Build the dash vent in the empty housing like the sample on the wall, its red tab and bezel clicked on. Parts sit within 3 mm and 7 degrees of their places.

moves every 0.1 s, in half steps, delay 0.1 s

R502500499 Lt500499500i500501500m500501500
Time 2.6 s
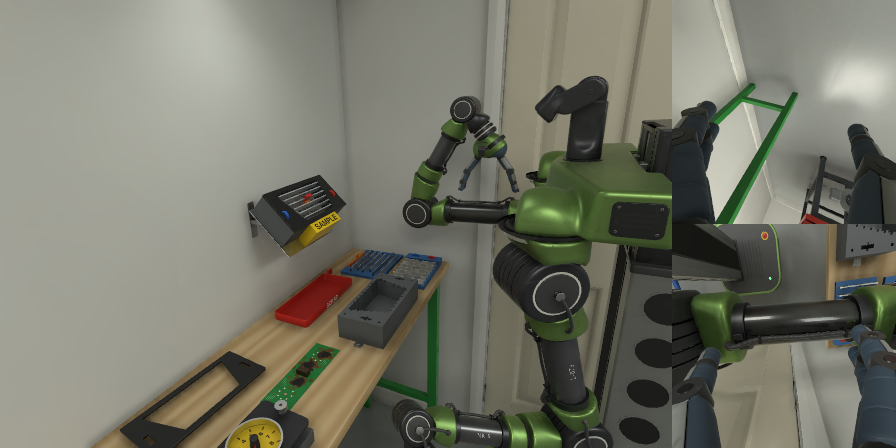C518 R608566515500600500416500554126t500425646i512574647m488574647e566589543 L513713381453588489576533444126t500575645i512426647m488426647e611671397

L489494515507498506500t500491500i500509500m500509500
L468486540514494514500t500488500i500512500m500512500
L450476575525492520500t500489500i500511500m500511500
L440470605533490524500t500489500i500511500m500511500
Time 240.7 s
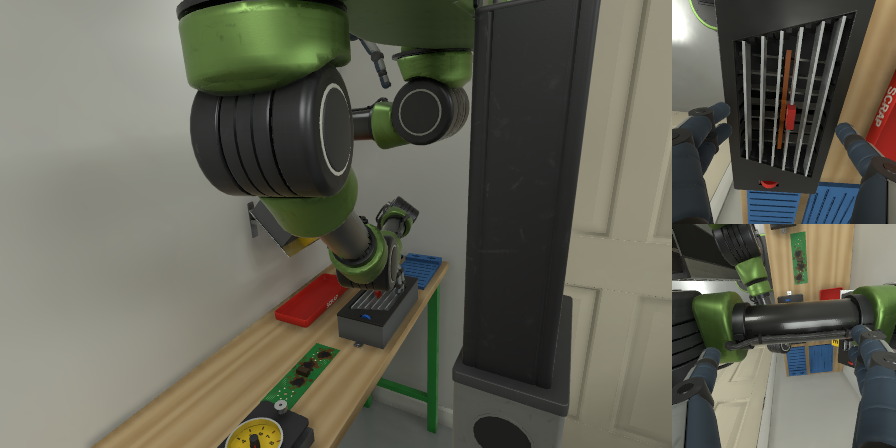C518 R509491456500600500416500554126t500425646i512574647m488574647e466514484 L522629494500600500414500551107t500562646i512439647m488439647e508570403

L517470487t500505500i500495500m500495500
L534442476t500513500i500487500m500487500
L551418465
L558414462
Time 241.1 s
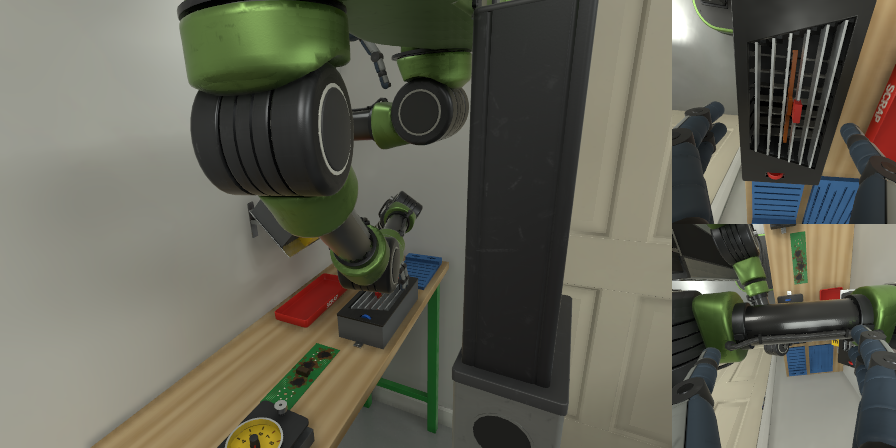C518 R509491456500600500416500554126t500425646i512574647m488574647e466514484 L526622491500600501414500551126t500573646i512428647m488428647e510571402

L557420465
L547432471
L529456480
hold
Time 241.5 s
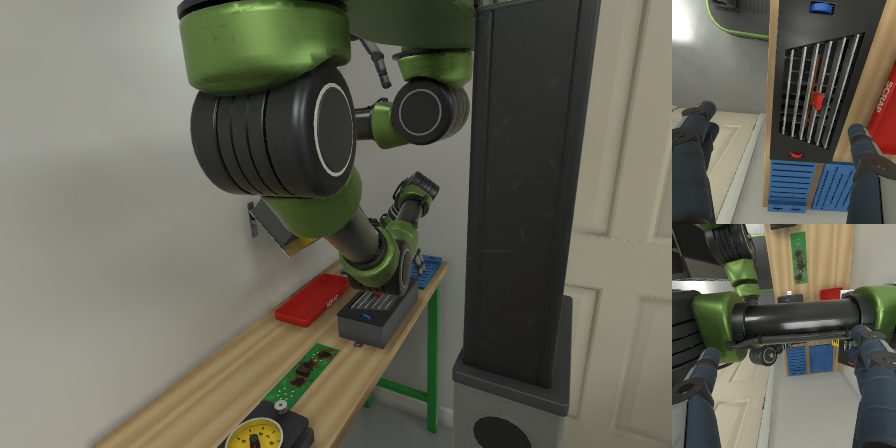C518 R509491456500600500416500554126t500425646i512574647m488574647e466514484 L535610486500600501414500551126t500575646i512426647m488426647e514570400

hold
hold
hold
hold
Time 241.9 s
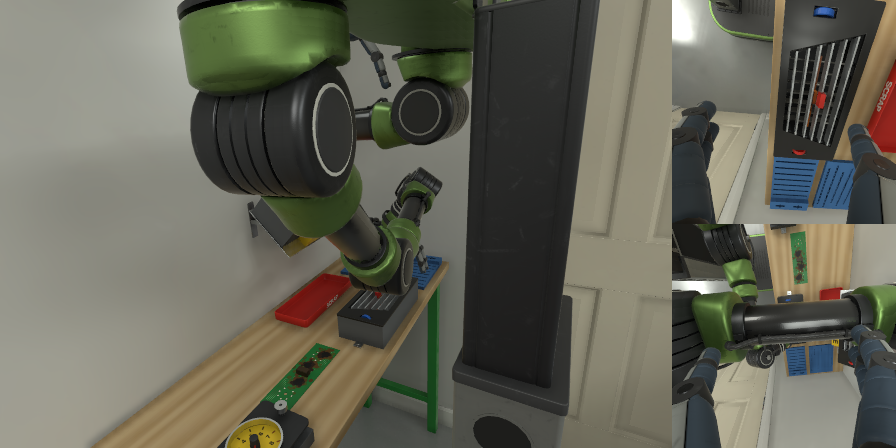C518 R509491456500600500416500554126t500425646i512574647m488574647e466514484 L535609486500600500414500551126t500575646i512426647m488426647e514570400

hold
hold
hold
hold
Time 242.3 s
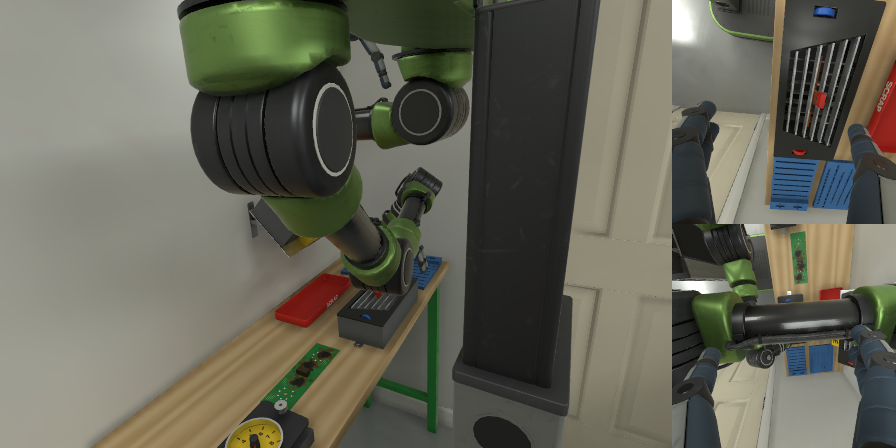C518 R509491456500600500416500554126t500425646i512574647m488574647e466514484 L535609486500600500414500551126t500575646i512426647m488426647e514570400

hold
hold
hold
hold
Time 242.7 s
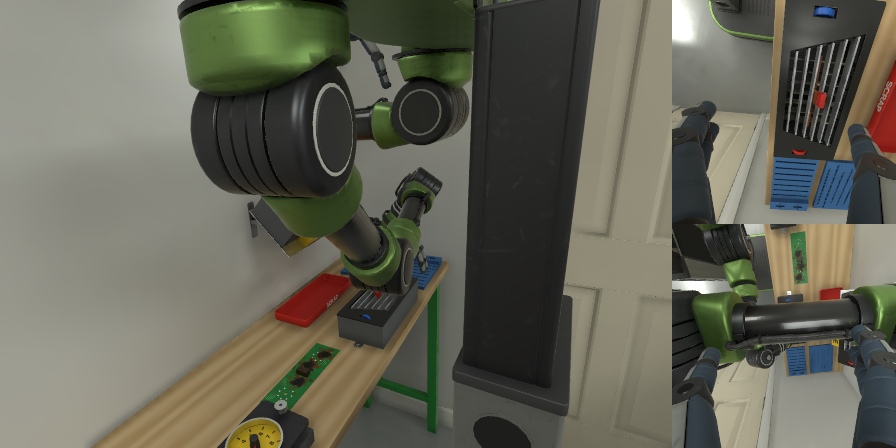C518 R509491456500600500416500554126t500425646i512574647m488574647e466514484 L535609486500600500414500551126t500575646i512426647m488426647e514570400

done
